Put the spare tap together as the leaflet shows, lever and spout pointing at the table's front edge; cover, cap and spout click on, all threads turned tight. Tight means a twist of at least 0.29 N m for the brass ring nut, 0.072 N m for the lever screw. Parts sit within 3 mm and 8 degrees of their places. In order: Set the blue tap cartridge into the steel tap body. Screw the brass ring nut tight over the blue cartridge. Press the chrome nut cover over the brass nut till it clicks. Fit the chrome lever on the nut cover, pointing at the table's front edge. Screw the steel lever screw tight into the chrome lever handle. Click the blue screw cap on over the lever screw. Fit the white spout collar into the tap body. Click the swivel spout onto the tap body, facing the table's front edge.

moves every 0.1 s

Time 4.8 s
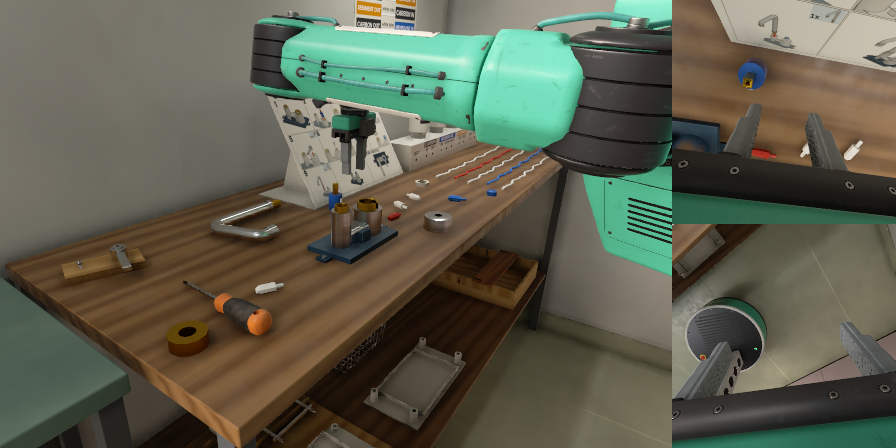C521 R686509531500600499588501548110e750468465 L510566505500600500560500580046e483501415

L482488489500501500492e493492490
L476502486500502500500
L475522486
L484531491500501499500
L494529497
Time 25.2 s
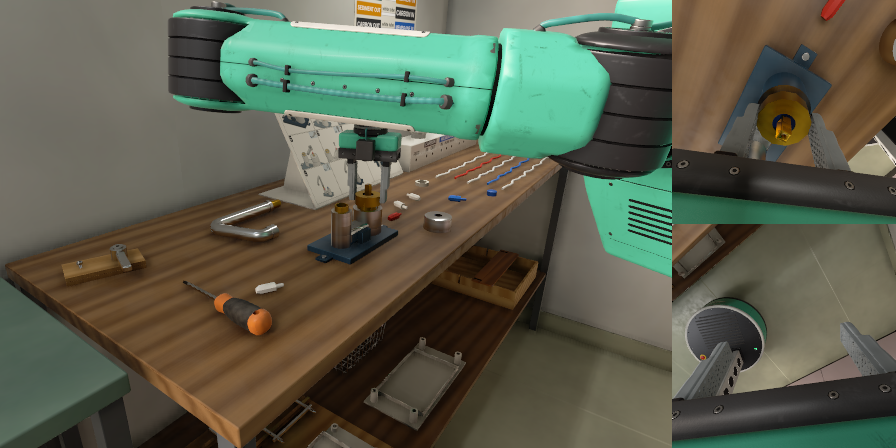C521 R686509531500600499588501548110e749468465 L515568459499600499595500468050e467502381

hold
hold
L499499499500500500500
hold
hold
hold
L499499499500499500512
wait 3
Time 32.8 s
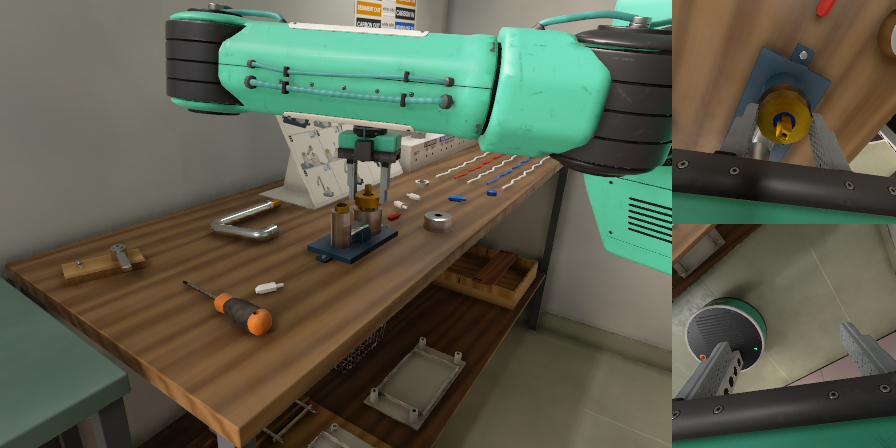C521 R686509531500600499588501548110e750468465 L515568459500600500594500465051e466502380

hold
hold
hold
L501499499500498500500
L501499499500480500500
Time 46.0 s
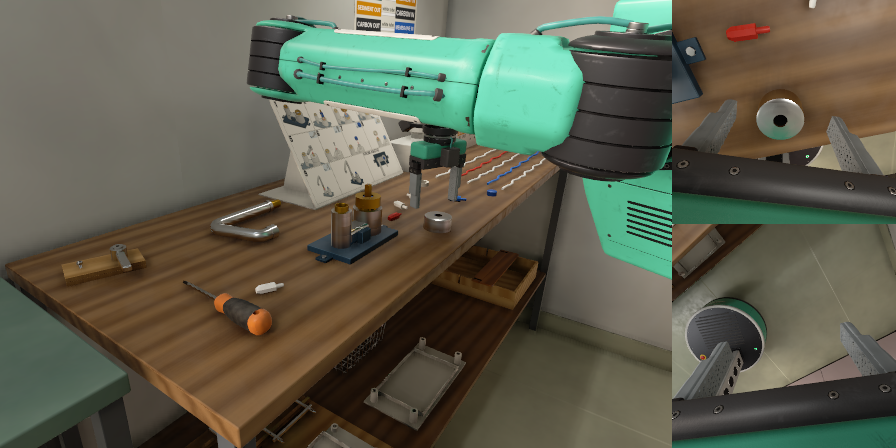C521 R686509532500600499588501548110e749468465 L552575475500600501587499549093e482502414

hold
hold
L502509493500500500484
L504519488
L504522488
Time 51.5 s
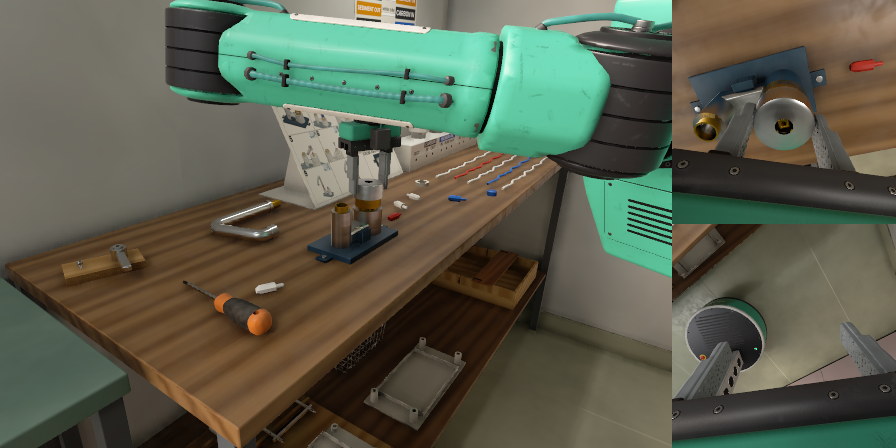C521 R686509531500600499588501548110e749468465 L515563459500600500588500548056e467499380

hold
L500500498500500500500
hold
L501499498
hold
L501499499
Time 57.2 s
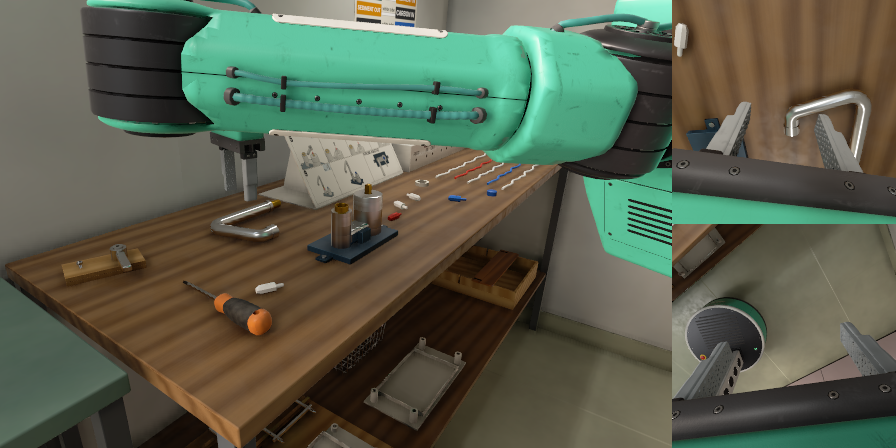C521 R686509531500600500588501548110e749468465 L454560437500600499430501572065e464502346

L436508479501446500500
L436508478500445501500
L437509479500446501497e500500500
L437511479500446501500
L440512481500448501500
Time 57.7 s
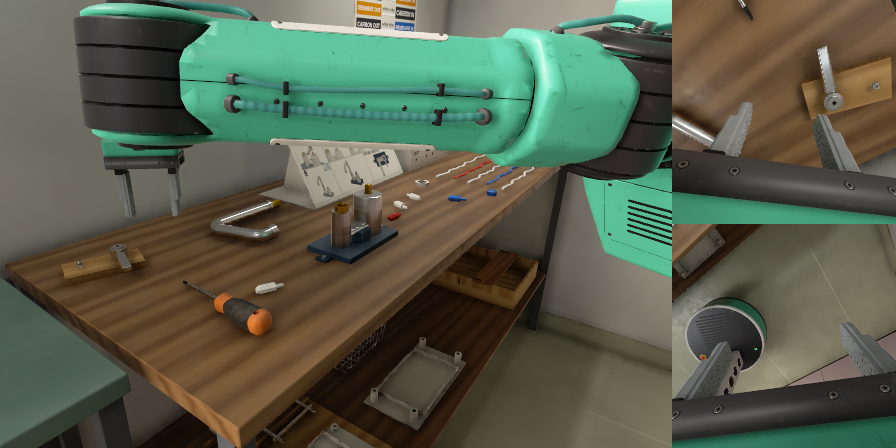C521 R686509531500600500588501548110e749468465 L421565424501600499402500479062e464504342

L452517484500458501500
L465518489501469501500
L482512494501483501500
L495504498
L501499501500500501500
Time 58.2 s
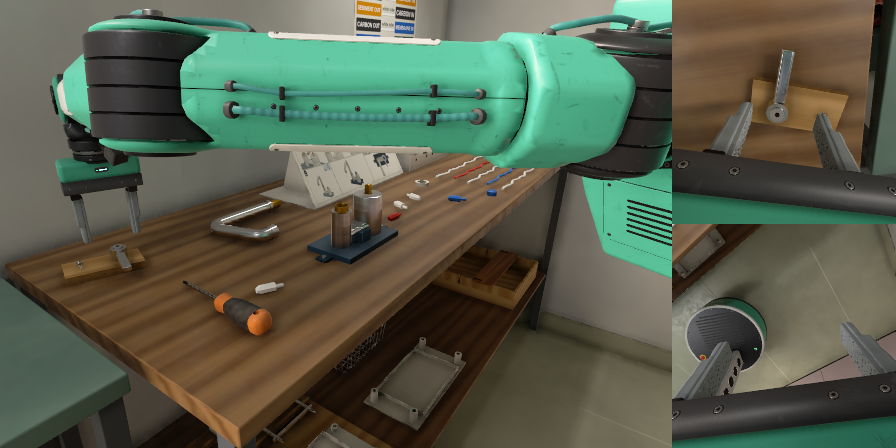C521 R685508531500600500588500548110e749468465 L408572420500600500417500443062e464506346

hold
hold
hold
L501498500
L502497500
hold
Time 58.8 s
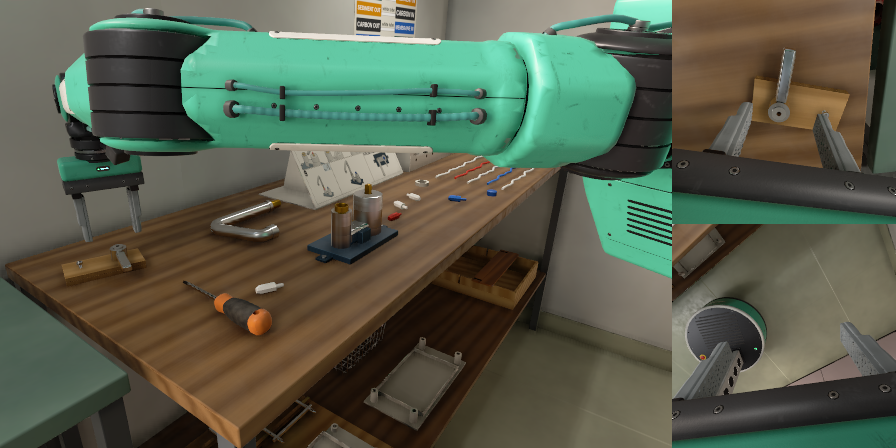C521 R685508531500600500588500548110e749468465 L408571420500600500417499444062e464506346

hold
hold
L499510503500500500484
L498520507500499500500
L499524507
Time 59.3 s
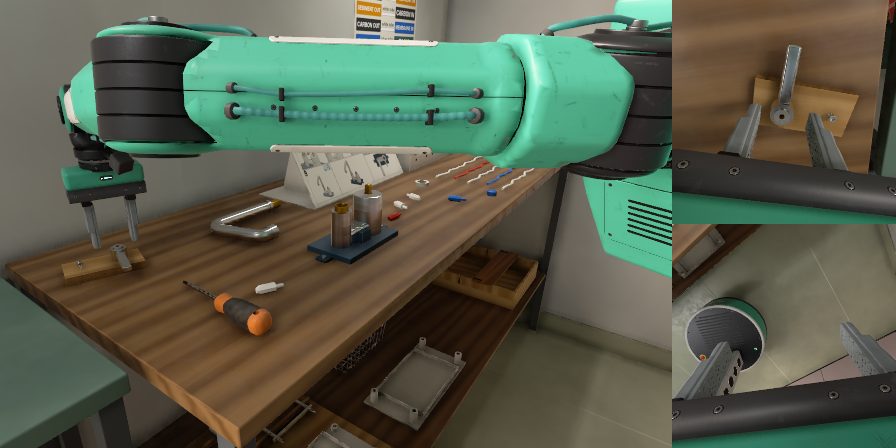C521 R686508531500600500588500548110e749468465 L408577422500600499418500443046e463507348

L499520504
L500512501
L500503500501500500460
L500499499500500500460
L500499499500500500474
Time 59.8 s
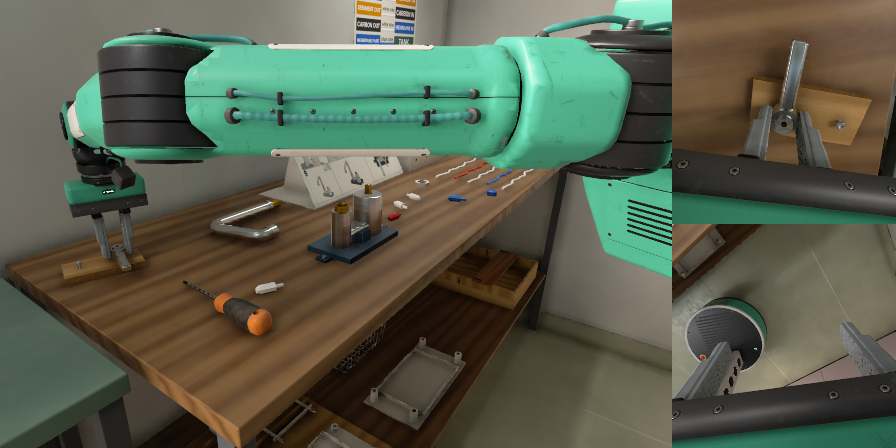C521 R686508531500600500588500548110e749468465 L407581423500600499418500443025e463509350

L501499499
L501497499
L501487499
L503474500
L514462503500498500500e501486494
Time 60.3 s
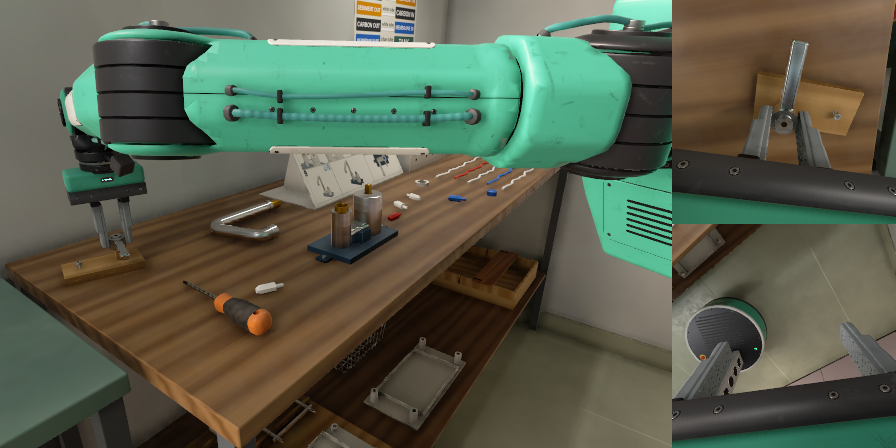C521 R685508531500600500588500548110e749468465 L407577423500600500418500443025e463508349

L528457507500496500500e501485491
L545464512499496500500e501489491
L558476516499495499500e501494493
L565485518499494499500e501494496
L566488518499494499500e500496503
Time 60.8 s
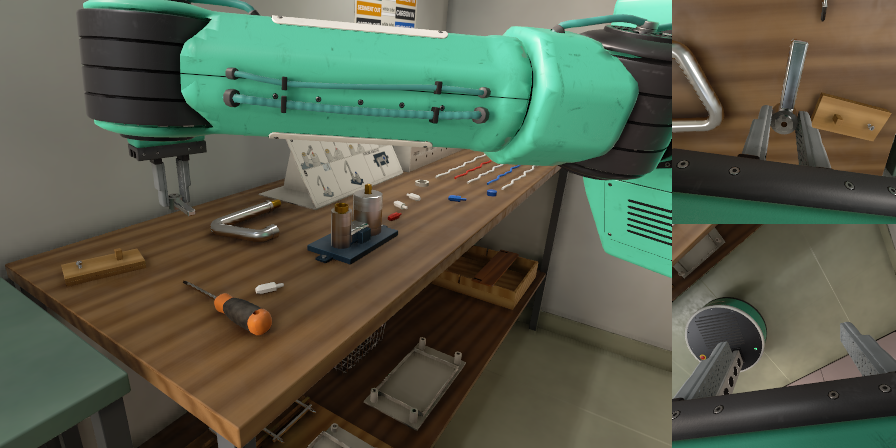C521 R686509531500600499588501548110e749468465 L435561432499600499424499436025e464502344

L567488519500495499500e500495506
L567489519500495498500e500493512
L567489518499495498500
L567489519499494499500
L567490519500494499500
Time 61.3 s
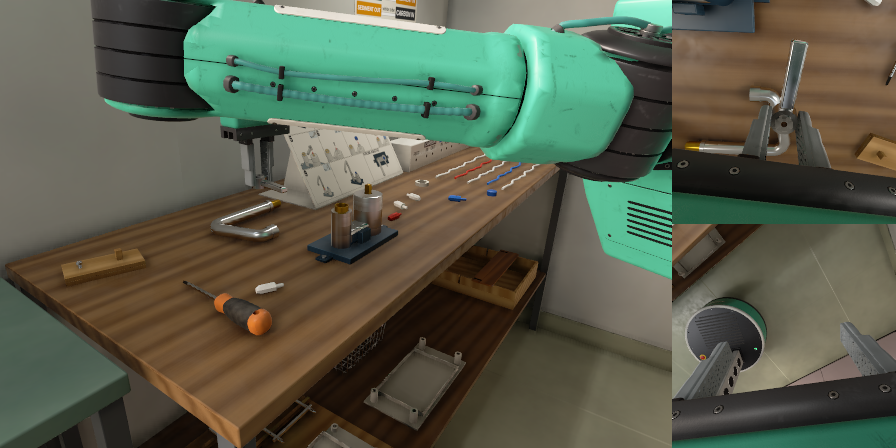C521 R686509531500600499588501548110e749468465 L469555444500600498430499428025e464499350

L567491519500495499500
L567494518499495498500e503489536
L567496518499494498500
L565499518500494499500
L561502517500495499500
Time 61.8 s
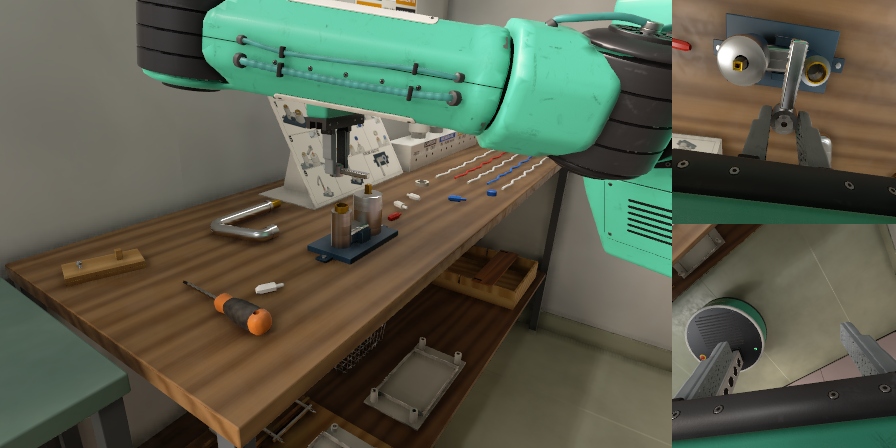C521 R686509531500600499588501548110e749468465 L503553455501600498438499421025e465494368

L550506514500497499500
L535509509500498499500e507497527
L518506504e505498516
L505501500
hold
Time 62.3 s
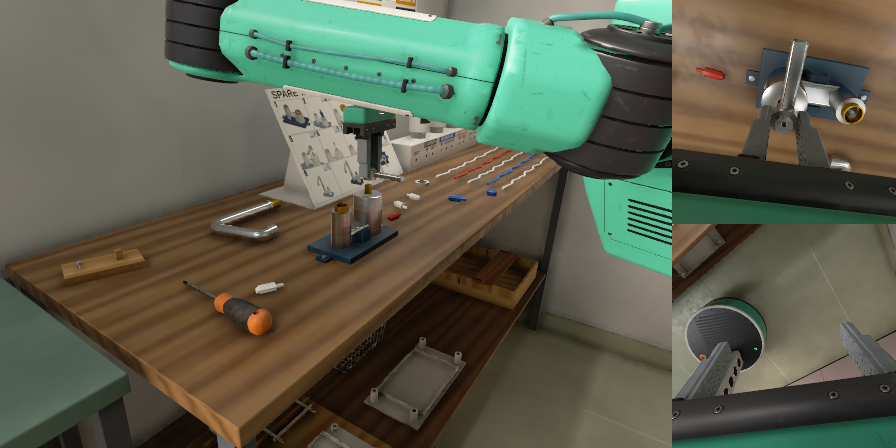C521 R686509531500600499588501548110e749468465 L516555459502600498440499420025e467493380

hold
hold
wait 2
L499500498
hold
hold
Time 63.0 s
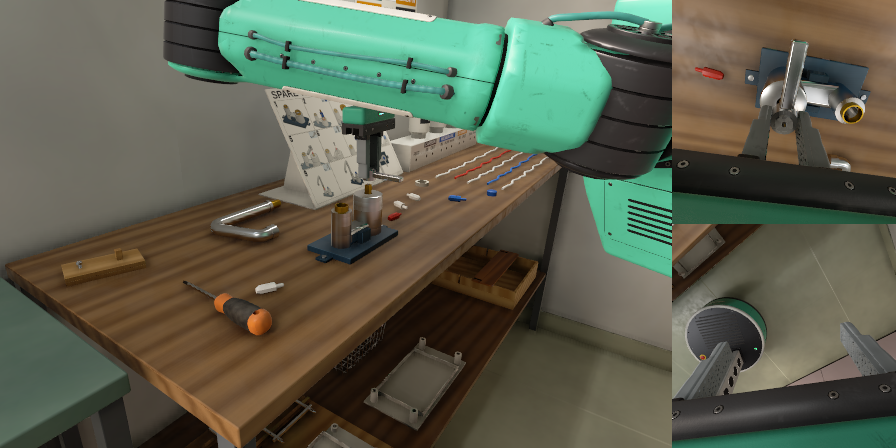C521 R686509531500600499588501548110e749468465 L515556459502600498440500420025e467493380

hold
hold
L500501499
L500503499
L500504499
L500504499
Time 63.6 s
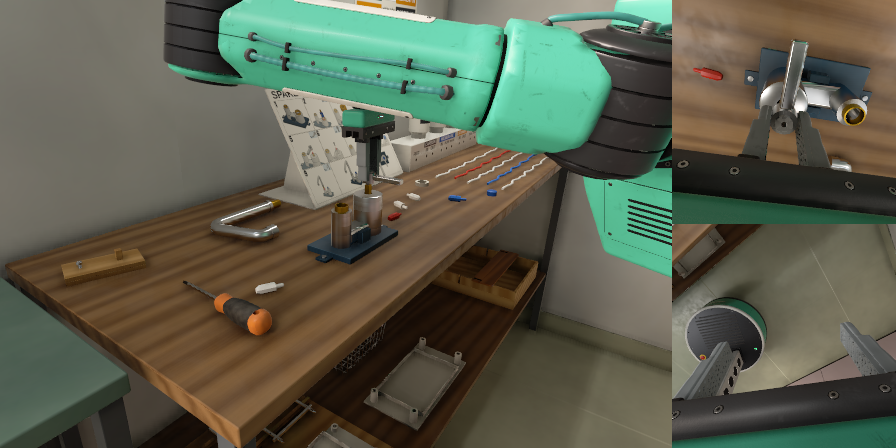C521 R686509531500600499588501548110e749468465 L515557459502600498440500420025e467494380

L500504499
L500505499
L499505499
L500506498
L500505498
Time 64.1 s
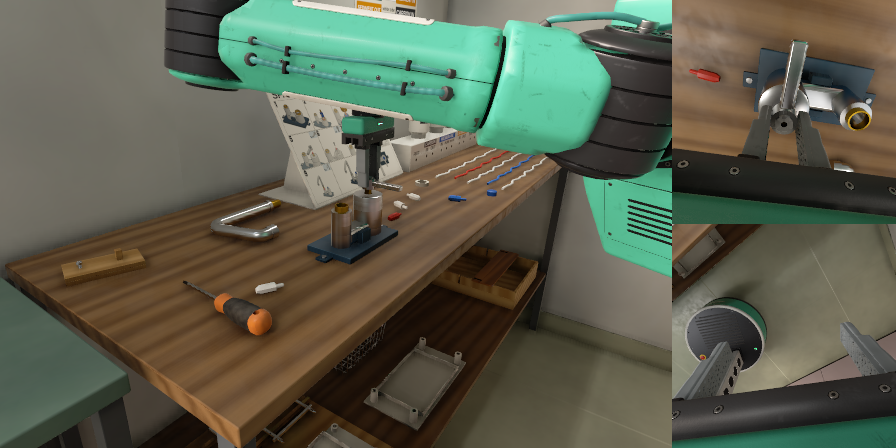C521 R686509531500600499588501548110e749468465 L515560459502600498440500420025e467495380

L500505498
L500505498
L500505499
L500505499
L500504499
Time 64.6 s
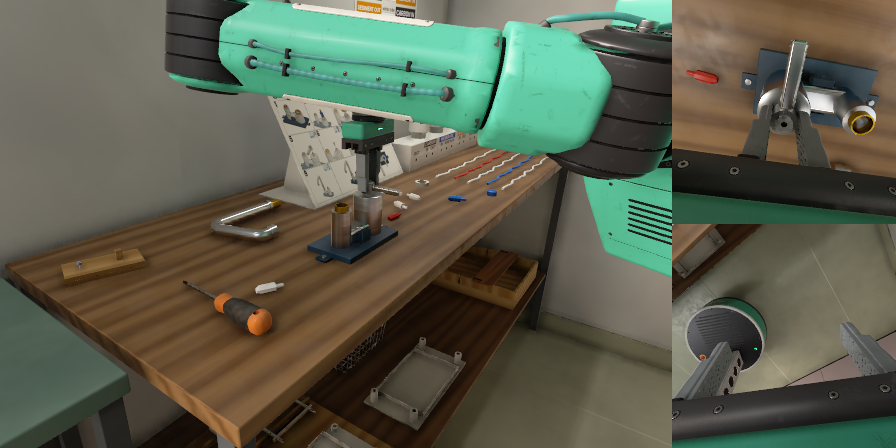C521 R686509531500600500588501548110e749468465 L515562459502600498440500420025e467496381

L500499499
hold
hold
hold
hold
hold
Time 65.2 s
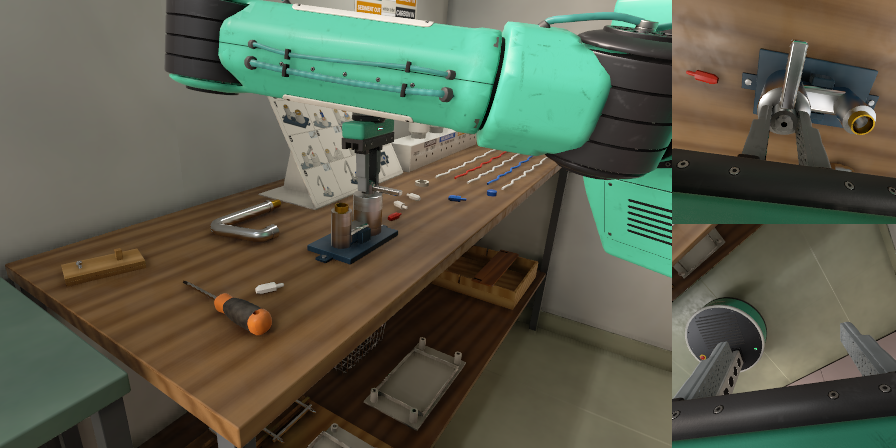C521 R686509531500600499588501548110e749468465 L515562459502600498440500420025e467497381

L500500498500500500513
hold
hold
L499499499
L499495499
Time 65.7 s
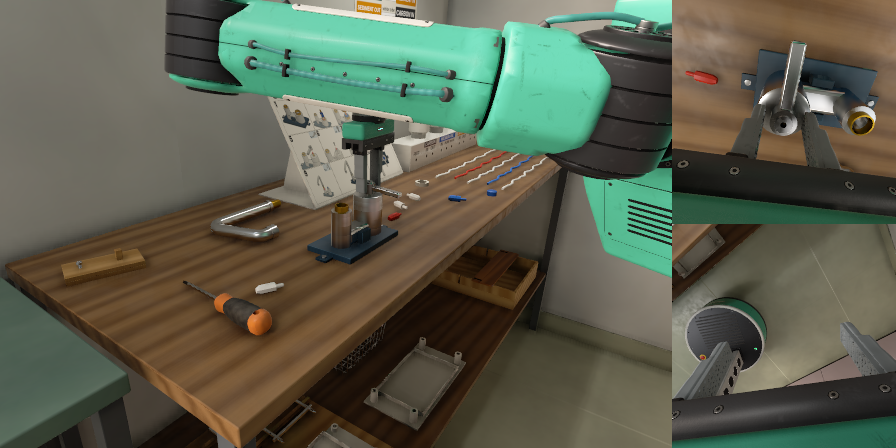C521 R686509531500600499588501548110e749468465 L515562459502600498440499420038e467497380

L500482499
L494472496
L475473490500500501500
L456482483
L444494479
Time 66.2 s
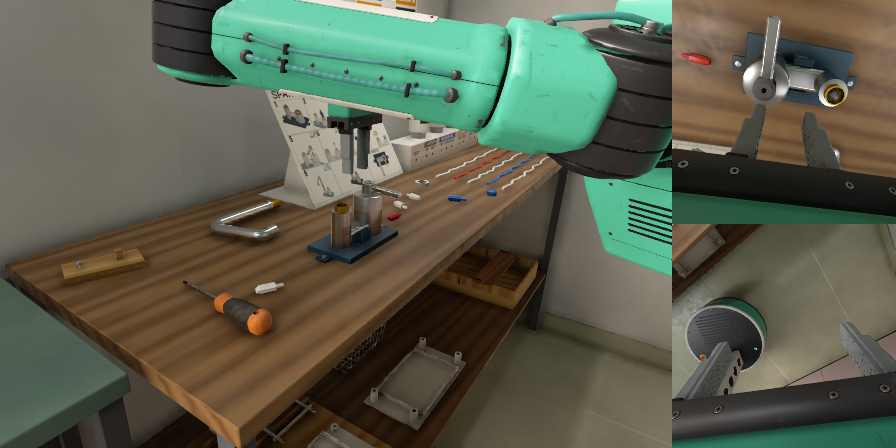C521 R686509532499600499588501548110e749468465 L506552455501600498440499420038e466494372

L440503477500500500503e493507459
L439508477e495508461
L439508477501500501500e497509464
L440509477e498511467
L439508478e500507473
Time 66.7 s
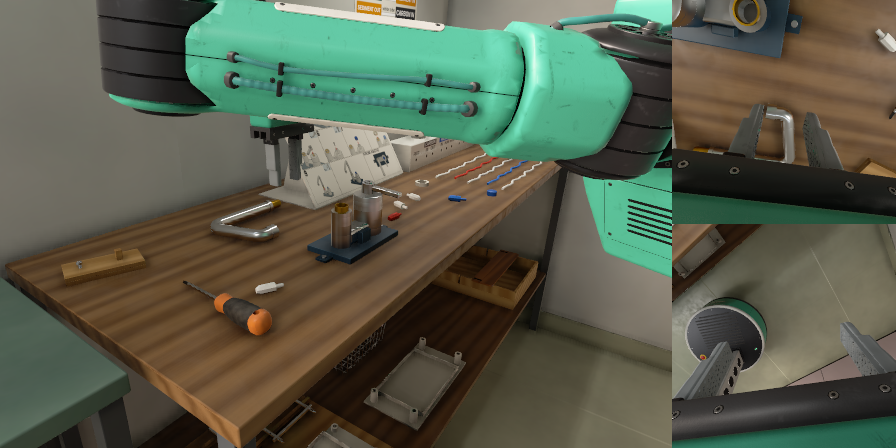C521 R686509531500600499588501548110e749468465 L477555444501600498440500420041e464499351

L439508478
L440507478
L440508477
L440508477501500502503
L440508478
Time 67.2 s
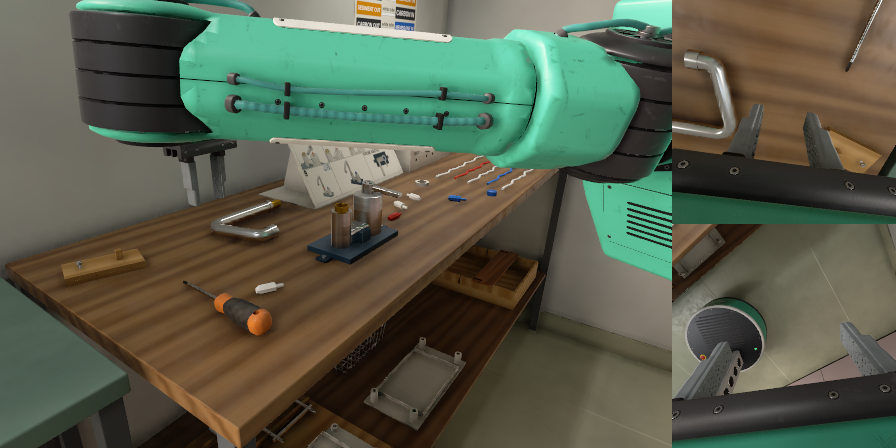C521 R686509531500600500588501548110e749468465 L442560430501600499440500420044e464503340

L439508478e500502498
L439508478e499499505
L440509479
L442511479
L446514481
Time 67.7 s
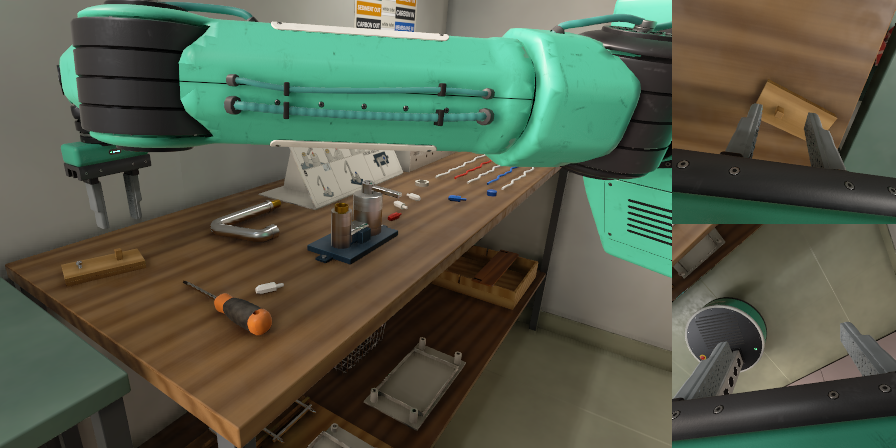C521 R686509531500600500588500548110e749468465 L410566417501600499440500420044e464504342

L458517485501500502500
L472517491
L486509496
hold
L501499500
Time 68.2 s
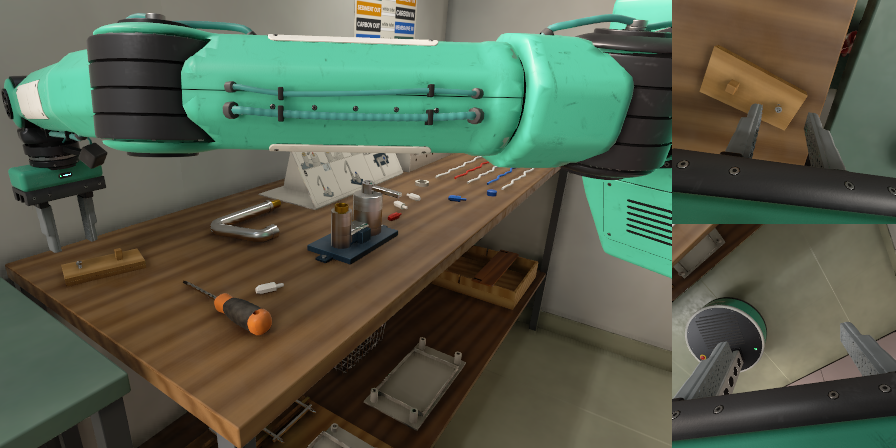C521 R685508531500600500588500548110e749468465 L397572412500600500440500420044e463507347

hold
hold
hold
L502498501
hold
hold
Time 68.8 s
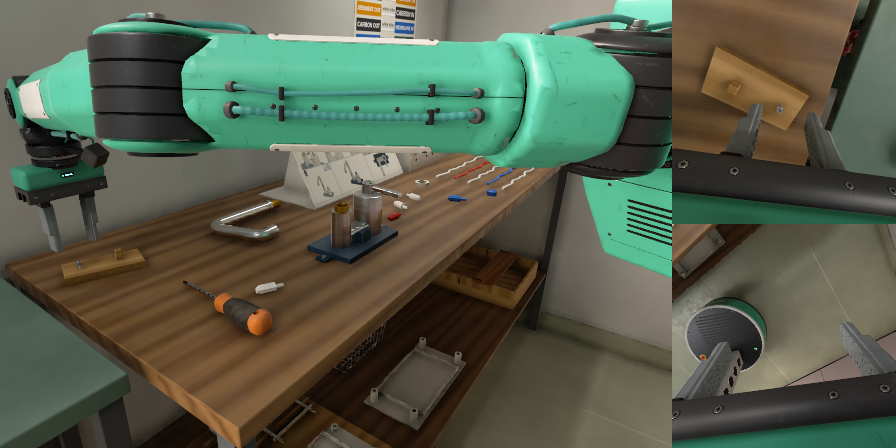C521 R685508531500600500588500548110e749468465 L397572412499600500440499420044e463507347

hold
L498510503500500500485
L496520505
L496523505
L497519503
